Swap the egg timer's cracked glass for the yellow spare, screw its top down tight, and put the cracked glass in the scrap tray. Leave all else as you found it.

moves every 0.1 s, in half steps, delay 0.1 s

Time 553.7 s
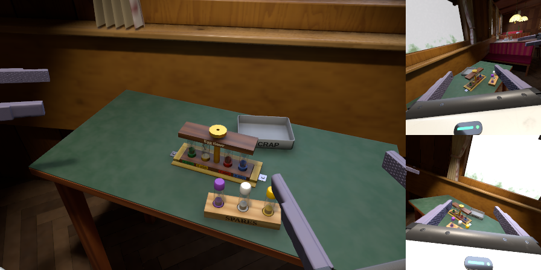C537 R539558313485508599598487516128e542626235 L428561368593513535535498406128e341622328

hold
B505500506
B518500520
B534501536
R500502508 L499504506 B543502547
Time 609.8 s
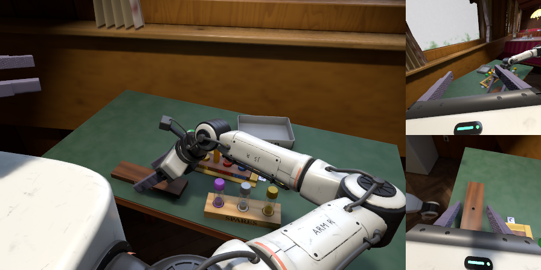C537 R462634386435572525536500593080e560581318 L414561388586513550551498414128e335622333

R515426507
R533420517500498500500e509464494
R552424525502498502500e510466490
R567436533
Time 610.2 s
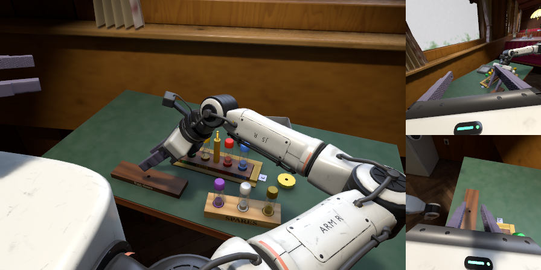C537 R468618389435572525536500593042e562574316 L414561388586512550551498414128e335622333

R574452536500498502500
R576466539500498502500
R576476539
R576486537502500502500
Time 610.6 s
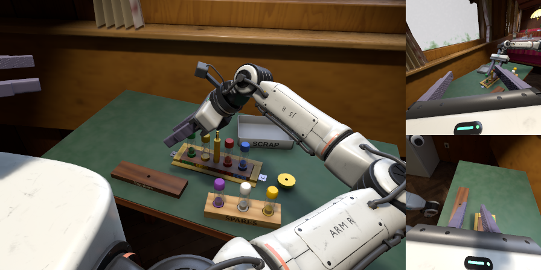C537 R484608397434571524534500594042e563572315 L414561388586513550551498414128e335622333

R572496536
R555506528
R535510520
R516508510
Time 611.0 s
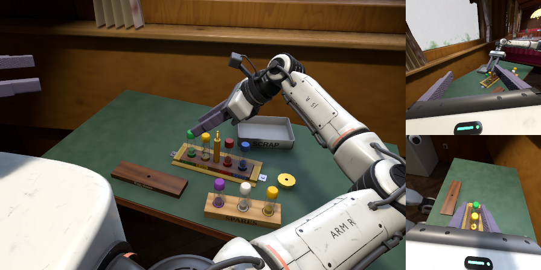C537 R498607403433570524534500594042e563573315 L414561388586513550551498414128e335622333

hold
hold
R500514500
R500528500
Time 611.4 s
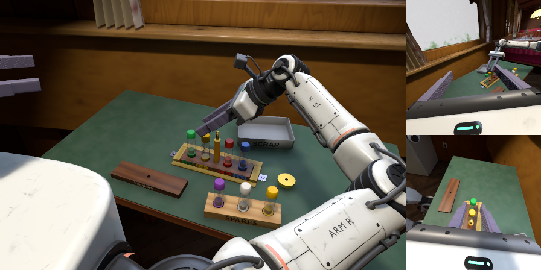C537 R500608404433570525534500594042e563573315 L414561388586513550551498414128e335622333

R500532500
R500526502
R500520500
R500514500
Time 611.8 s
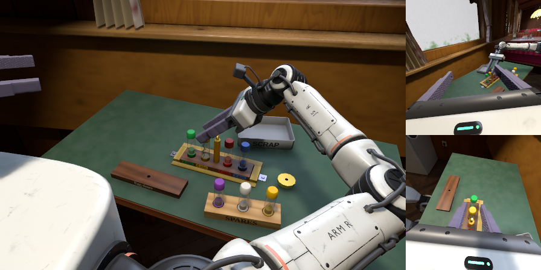C537 R500615404433570525534500594042e563576315 L414561388586513550551498414128e335622333

R500508500
hold
hold
R500500500500500500479
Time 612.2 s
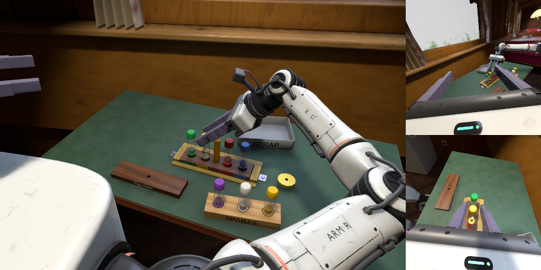C537 R500616404433570525535500594042e563576315 L414561388586513550551498414128e335622333

hold
hold
hold
hold
R500500500500500500496
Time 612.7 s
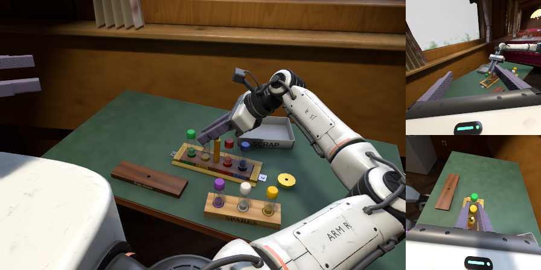C537 R500616404433570525535500594023e563576315 L414561388586513550551498414128e335622333

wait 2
R500486500
R502474502
R509474514500508500500
R518482528500516500500
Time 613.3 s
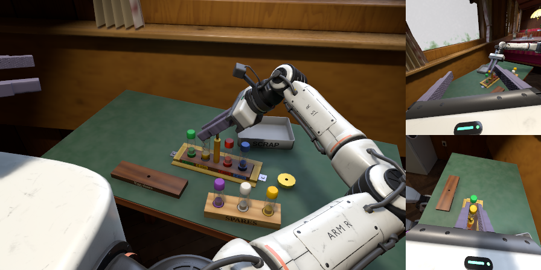C537 R500612406434570526537500593023e563575315 L414561388586513550551498414128e335622333

R531486539500524500500
R538486545500532500500
R544488542500536500500
R549490539502536500500
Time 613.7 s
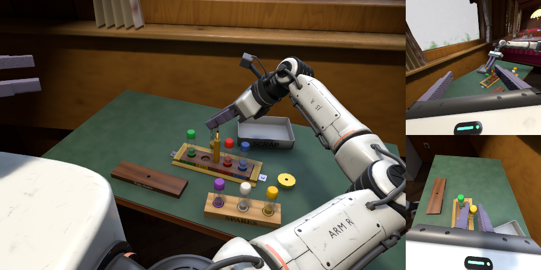C537 R509609414441570540557500582023e563573315 L414561388586513550551498414128e335622333

R551490537502534500500e509484488
R552490536500534500500
R555490532500536500500
R555492530500536500500
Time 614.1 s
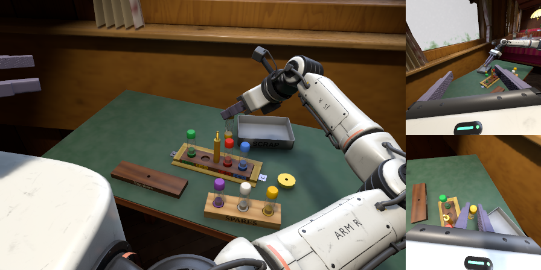C537 R520607422454570555577500564023e565570312 L414561388586513550551498414128e335622333

R555492528500534498500
R557494529500534498500
R558494527500536500500
R560496525500536500500
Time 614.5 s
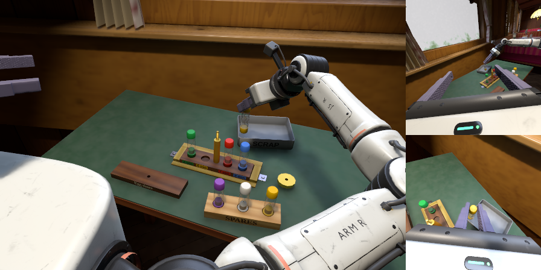C537 R533605428470570565591500541023e566568311 L414561388586513550551498414128e335622333

R559498523500534500500
R553502521500532500500
R541508517500524500500
R528510514500514498500
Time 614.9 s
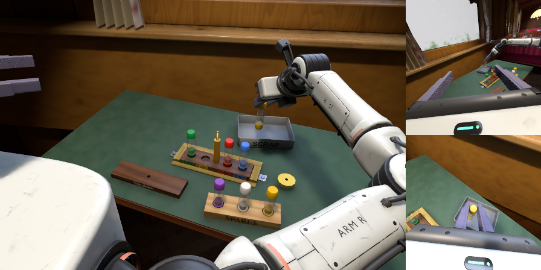C537 R546606433487570570598500518023e565567312 L414561388586513550551498414128e335622333

R515506507
hold
hold
hold
R500514500
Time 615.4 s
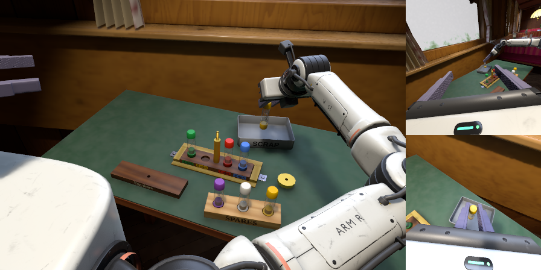C537 R547607434488570570599500517023e565567312 L414561388586513550551498414128e335622333

R500526500
R500532500
R500530500
R500528500
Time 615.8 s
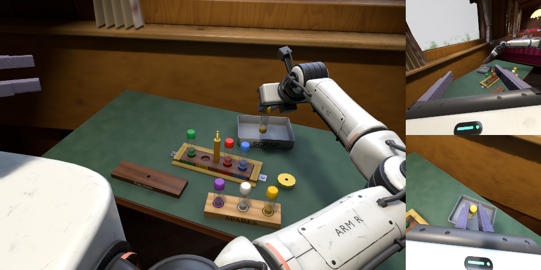C537 R547613434488570570599500517023e565569312 L414561388586513550551498414128e335622333

R500526500
R500520500
R500514500500500500519
hold
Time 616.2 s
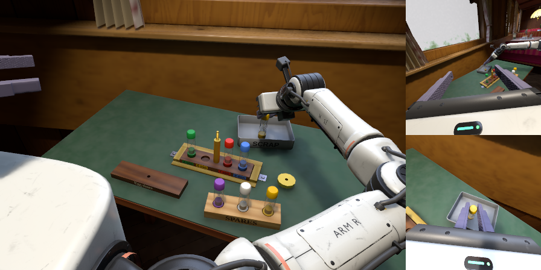C537 R547618434488570570599500517023e565571312 L414561388586513550551498414128e335622333

R500502500
hold
hold
hold
